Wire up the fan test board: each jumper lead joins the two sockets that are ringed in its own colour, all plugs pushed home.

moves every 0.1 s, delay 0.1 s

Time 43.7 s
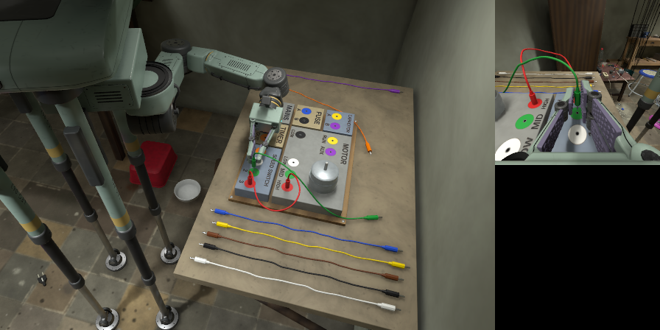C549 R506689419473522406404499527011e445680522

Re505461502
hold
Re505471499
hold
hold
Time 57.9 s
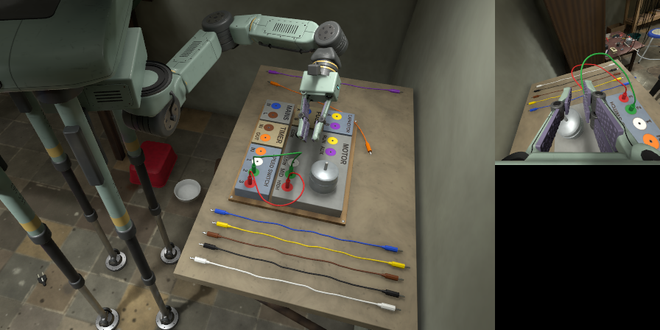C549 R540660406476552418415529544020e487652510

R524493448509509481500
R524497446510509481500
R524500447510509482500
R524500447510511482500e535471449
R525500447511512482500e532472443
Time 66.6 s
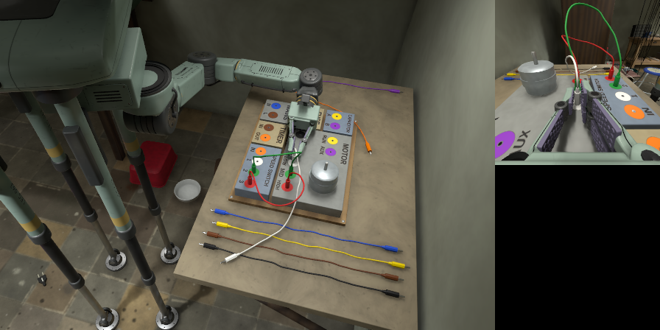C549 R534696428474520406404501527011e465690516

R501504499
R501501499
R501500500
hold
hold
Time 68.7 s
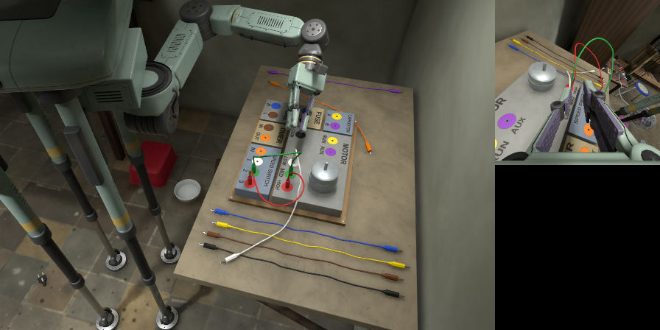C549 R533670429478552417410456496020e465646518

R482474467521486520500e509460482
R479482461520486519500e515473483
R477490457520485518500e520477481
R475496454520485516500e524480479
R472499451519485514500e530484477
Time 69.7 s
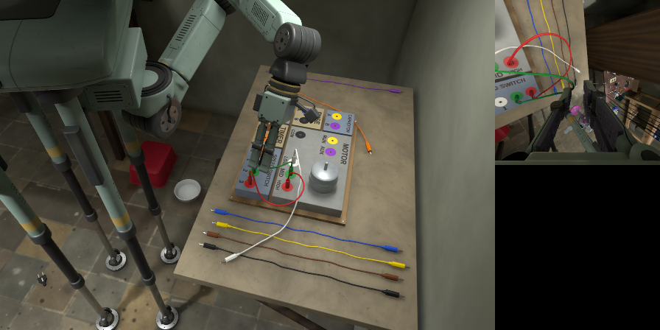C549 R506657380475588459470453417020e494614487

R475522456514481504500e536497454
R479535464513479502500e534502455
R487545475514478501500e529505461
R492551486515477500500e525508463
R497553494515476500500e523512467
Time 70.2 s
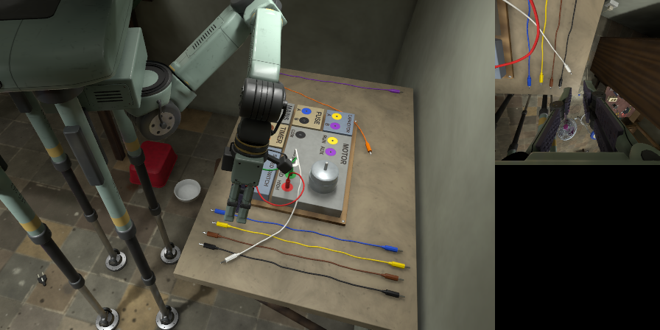C549 R495671361482595475501474403020e508613467

R500552498515475500500e523517468
R501547499513479500500e523523471
R501541500510485500500e522529477
R500531500505492500500e519531488
R500523500e514529495
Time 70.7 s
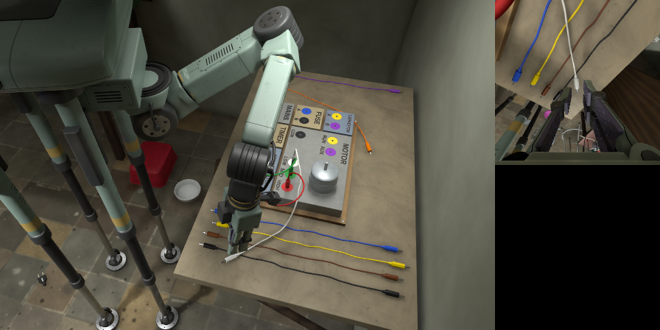C549 R494697359488599494538499408020e521624450

R500512500e508518500
Re503506501
hold
hold
hold
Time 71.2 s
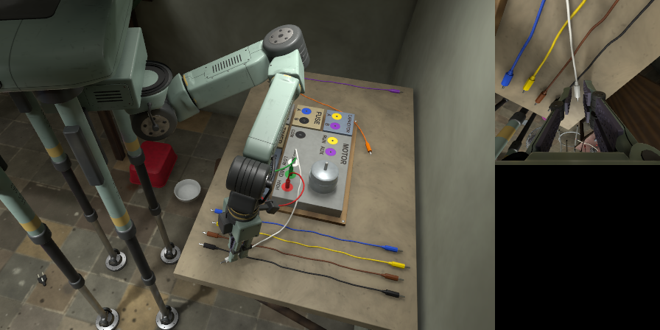C549 R494704359488599494541500409020e525632449

R501505501499501502500
R501511501499501504500
R501513501499501503500
R500511500
R500508500
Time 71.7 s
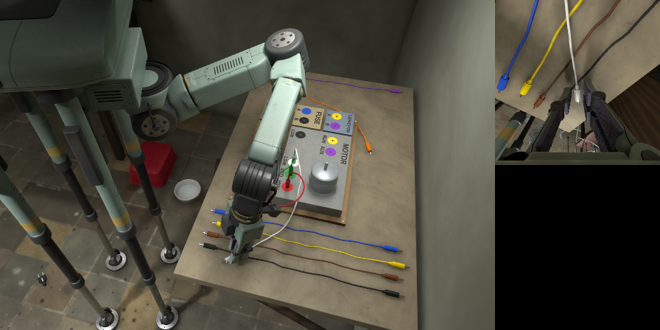C549 R494707359484599493539500408020e526635450

R500505500500500500480
hold
hold
hold
hold
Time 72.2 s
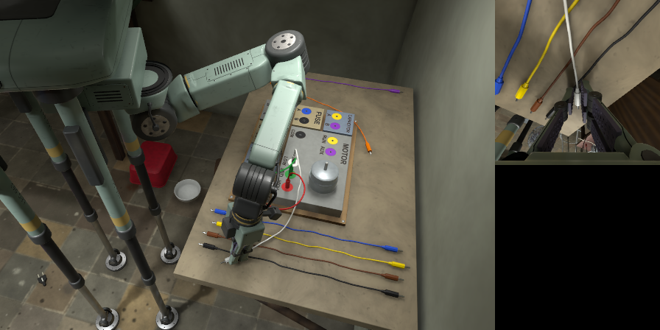C549 R494709359484599493539500408011e526636450

hold
R499500501
R499492502
R500480504499502500500
R501465505493510500500
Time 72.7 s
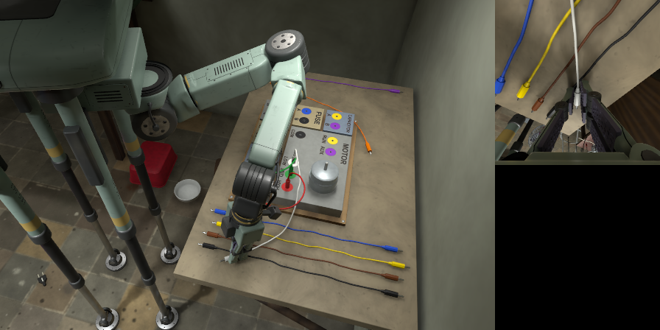C549 R494708359484599493539500408010e526636450

R501455507487518500500
R502450508484521499500e494516536
R502446508482523497500
R502445508481524496500
R502445510481524495500
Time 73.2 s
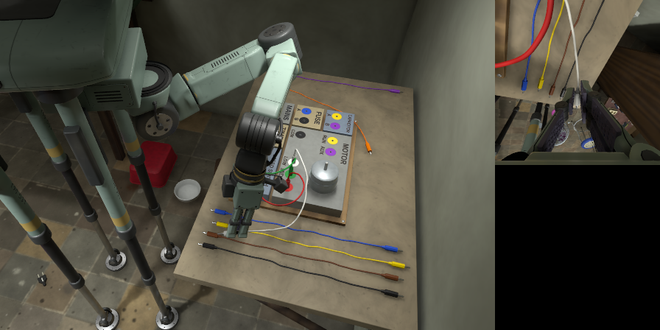C549 R495684363482595475509477403010e522639466

R503448513481523494500
R504449517481523492500e497527518
R505452525481522491500e496531518
R507457532481521490500
R508467536482519490500
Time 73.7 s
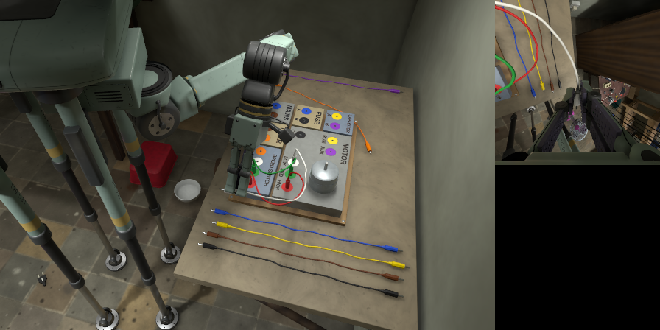C549 R497656372479585451466447423010e519652478

R507478535485516491500
R506486528489511493500
R504491520492508495500
R502496510496504497500
hold
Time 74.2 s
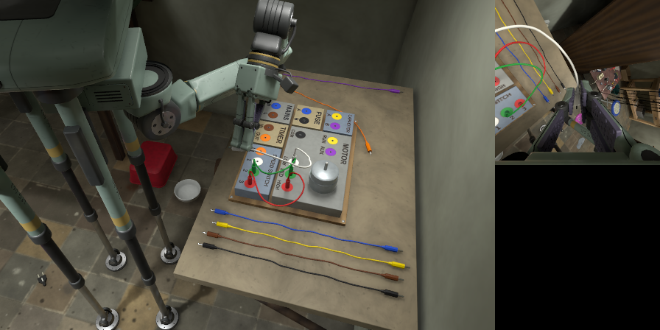C549 R500644388476573436440438450010e515667486

hold
hold
R501500500
hold
Re494492508
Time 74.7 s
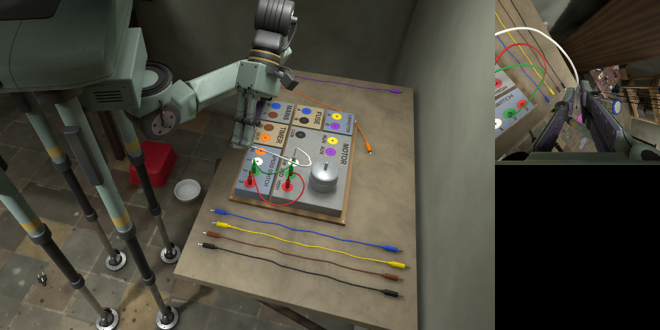C549 R500644389476573436439438451010e514668486

hold
R499499500e473468531
Re462454538
R500499501500500500500e462456532
Re466462522
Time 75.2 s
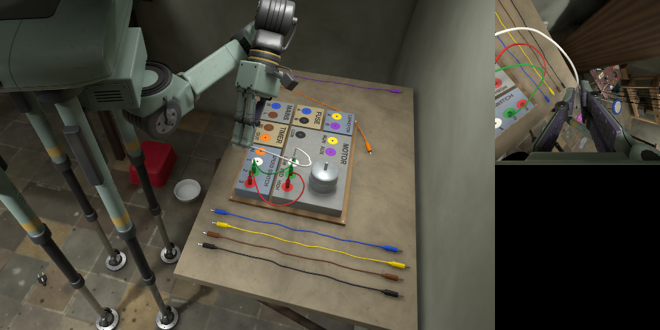C549 R500644388476573436439438451010e505655497

Re464459518
Re463459514
Re463459509
Re463460505
Re463461501
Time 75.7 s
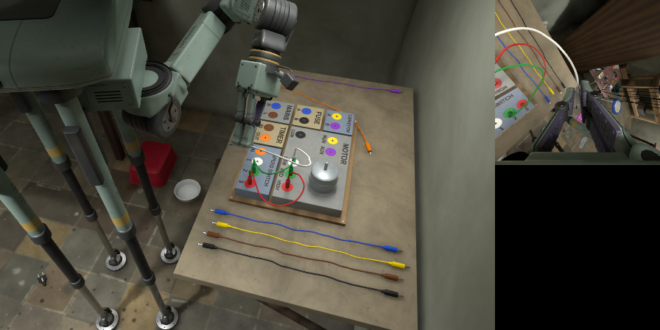C549 R500643388476573436439438451010e486634506

Re463460496
Re470468494
hold
hold
hold
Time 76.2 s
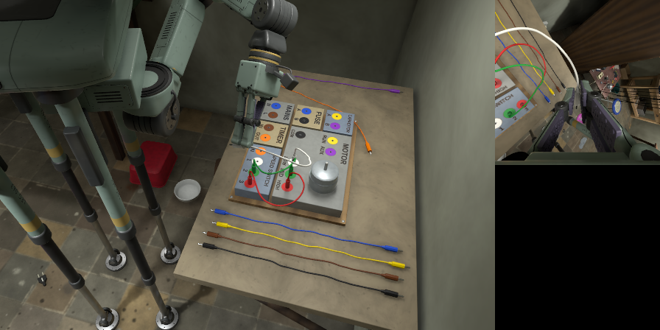C549 R500643388476573436439438451010e470617504

R502500509496503498500e504518510
R505499520492506496500e507538520
R508498532488509492500e503553525
R510498542485512488500e496562526
R510502548483514486500e491569524
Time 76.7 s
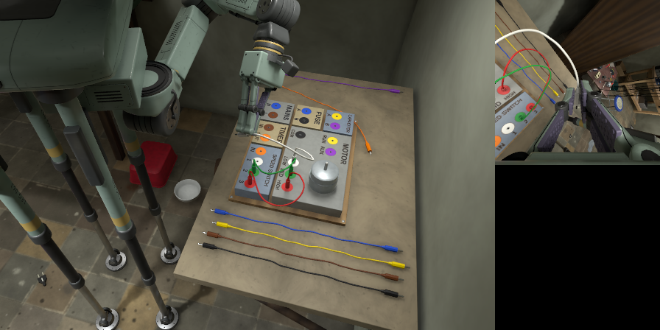C549 R503643399476566429429438467010e471631511

R511508550481514484500e489573518
R510519548481513483500
R509530544481513481500
R507541532481511481500
R505550521481510480500e481582487
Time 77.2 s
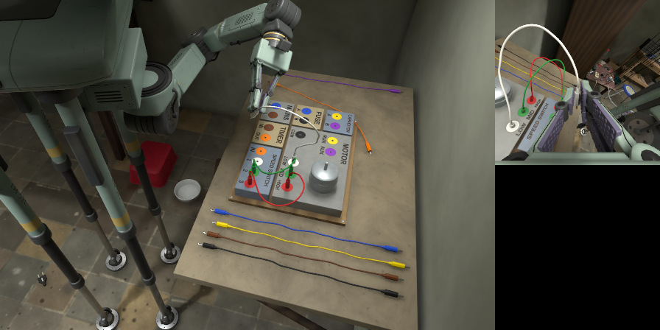C549 R508652424474544414409460507010e465673520

R502556511481509480500e478578479
R500555504483507481500e479573471
R500552500486505484500e481563468
R500546500491503489500
R500534500497502495500
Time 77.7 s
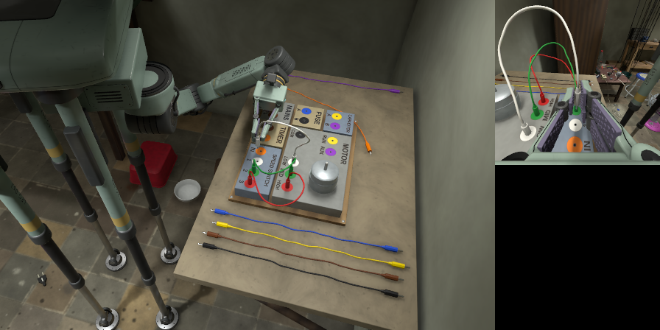C549 R509681428474523406404497526010e453715507

R500523500
R500512500
hold
hold
hold
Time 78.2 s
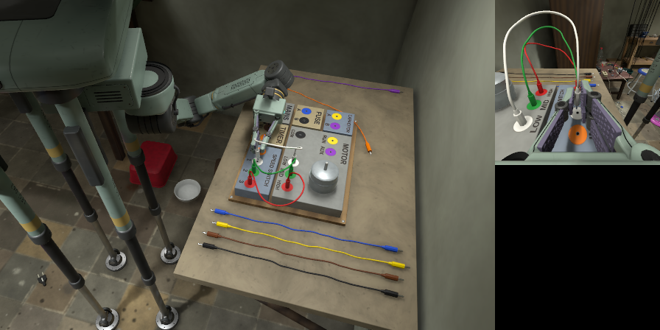C549 R509690428473522406404500527010e450723501

hold
hold
hold
hold
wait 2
Re494488510
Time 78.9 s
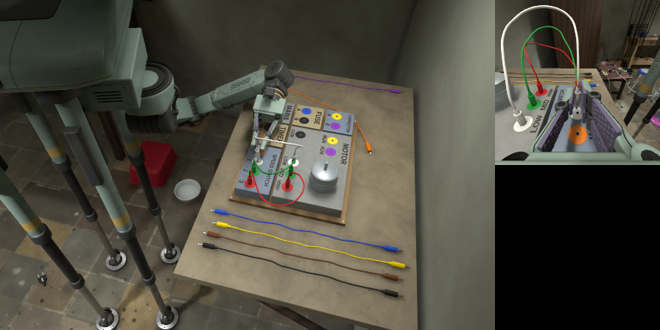C549 R509690428473522406404500527010e450723501

Re489474521
Re487466526
Re488464525
Re490462523
Re491460521
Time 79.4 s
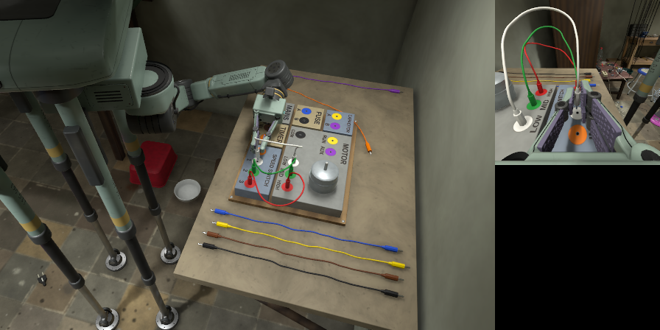C549 R509690428473522406404500527010e445710511

Re493460518
Re495458516
Re496458514
Re499457511
Re499457509
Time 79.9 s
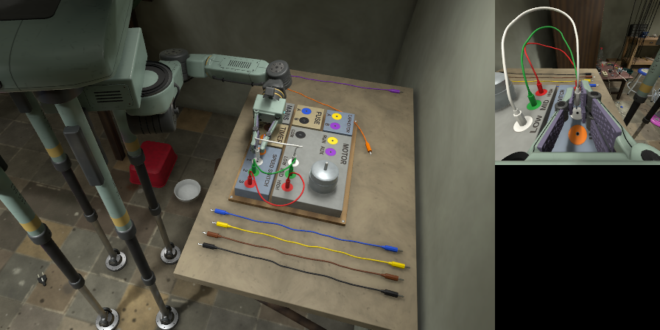C549 R509690428473522406404500527010e443687520

Re502458506
Re504456504
Re503456501
Re505457500
Re508454497
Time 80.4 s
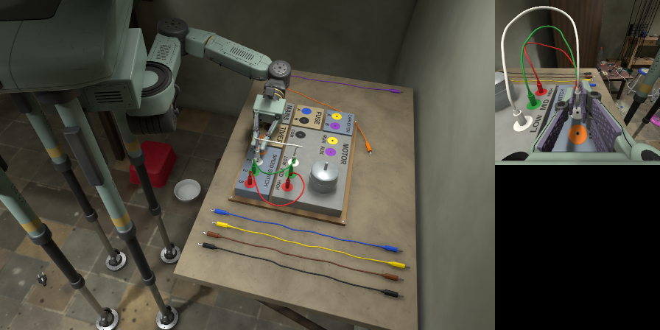C549 R509690428473522406404500527010e445660523

Re506469497
hold
hold
hold
R500503501501499503500
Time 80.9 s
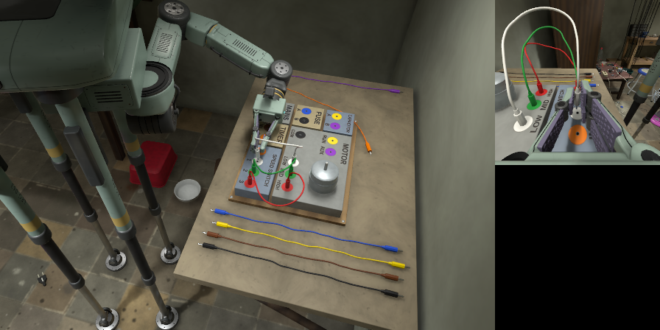C549 R509690428473522406404500527010e446652522

R500506501502499505500
R500506501501500504500
R500506500
R500505500
hold
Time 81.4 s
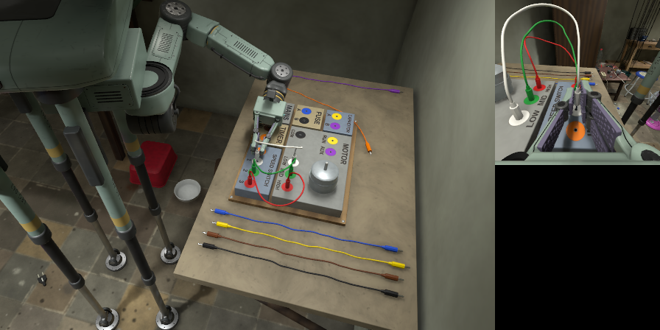C549 R509692428473522406404494527010e447653522

R501501501
hold
R500501500
hold
R500500500
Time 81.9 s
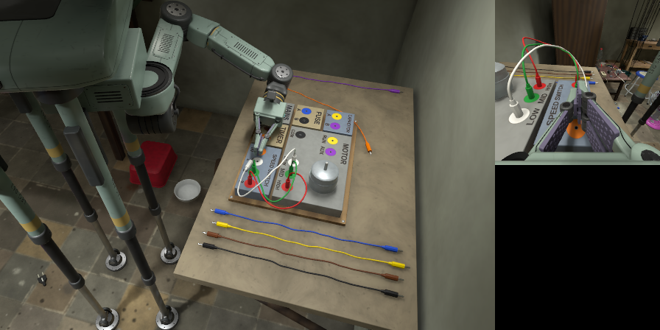C549 R509693428473522406404494527000e447653522

hold
R501499501500500500530
R501498504
R501498505
hold
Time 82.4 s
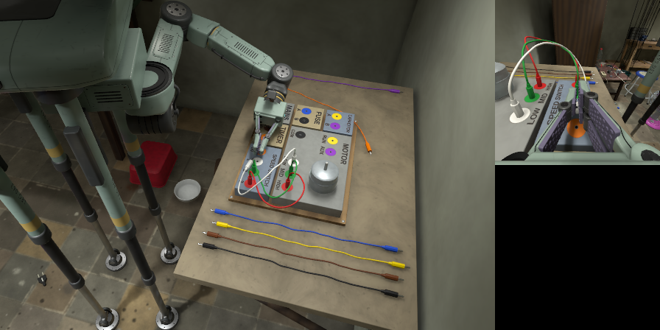C549 R509693430473522406404494527010e447653522

R501500503500500499500
R502503509500500496500
R503504513499500494500
R502503509
hold
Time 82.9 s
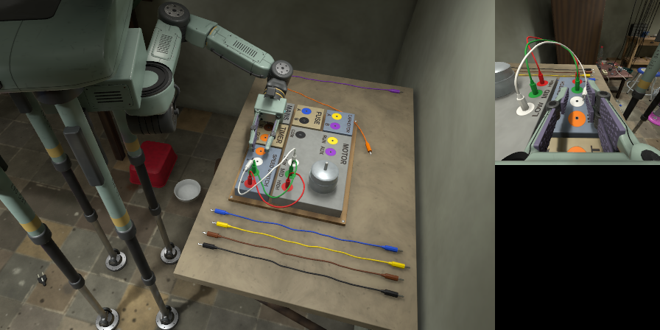C549 R510693433474523406404499527030e445655523

hold
R497491497501501500492
R495484495504501499500e499481497
R495486494513502496500e499463494
R496491494521503493500
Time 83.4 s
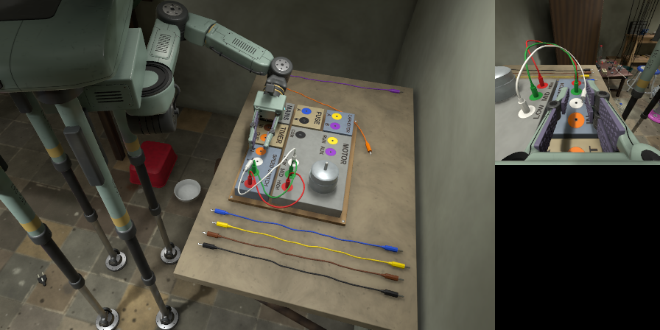C549 R509690433473526407404500528025e444651522

R497494494527504492500e502458489
R496495494529505492500e504471491
R496496493530505491500e508478492
R497497493529505491500e515480491
R497498493529506492500e522481490
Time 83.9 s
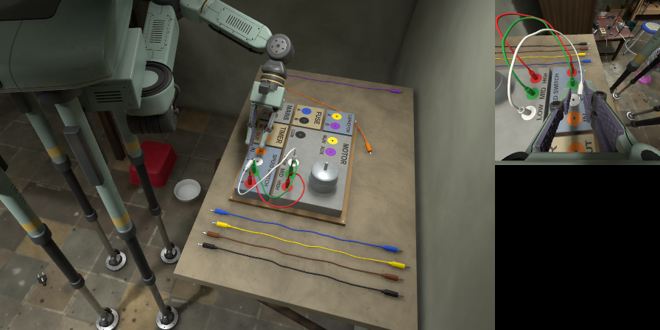C549 R507687429474570433406499535022e446632517

R496499493529506492500e530483488
R496499492530506492500e537483486
R496500492528506493500e544484482
R497501493526506494500e546485478
R497503494523505495500e544489477
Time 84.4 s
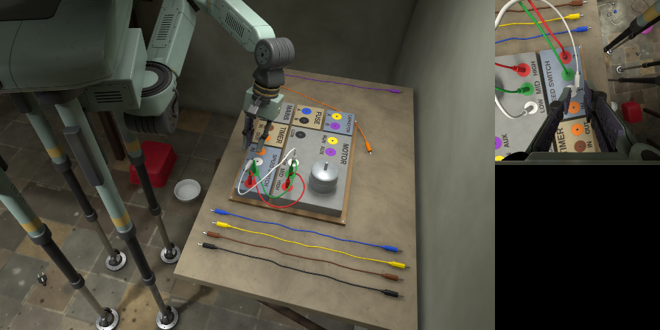C549 R505686425483597483410491543022e464622510

R496509494514503497500e535502486
R496514495506501498500e525514496
R497510497e513513501
Re503504501
R500500500
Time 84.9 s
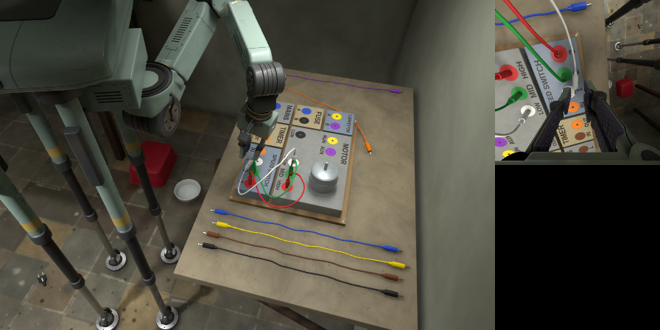C549 R503690423488599507412486545022e480623503

hold
R500501500
R500502500e503505501
R500504500e505509502
R500506500499500501500e506511502
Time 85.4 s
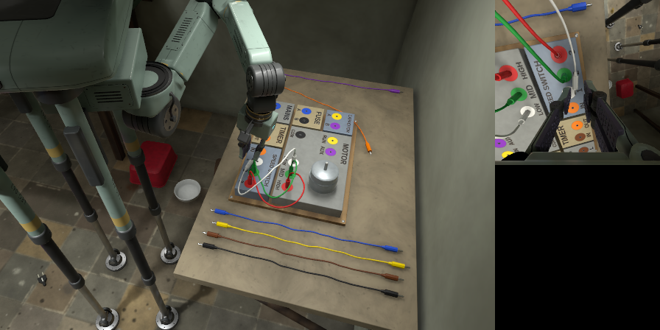C549 R503691423488599507412486545022e481624504

R500506500e505510502
R500506500e505510502
R500506500e505510501
R500506500
R500506500
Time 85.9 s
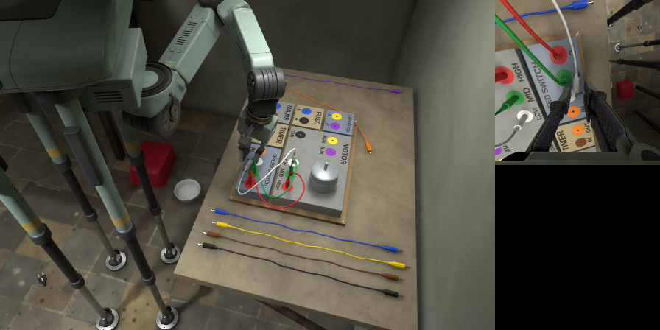C549 R504694423487599506412486545022e484630505

R500505500
R500505500
R500506500
R500505500
R500503500
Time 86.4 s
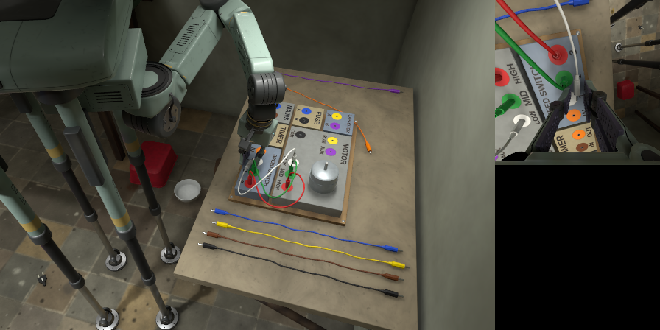C549 R504697423487599506412486545022e484631505

hold
hold
hold
R500500500500500500478
hold
hold
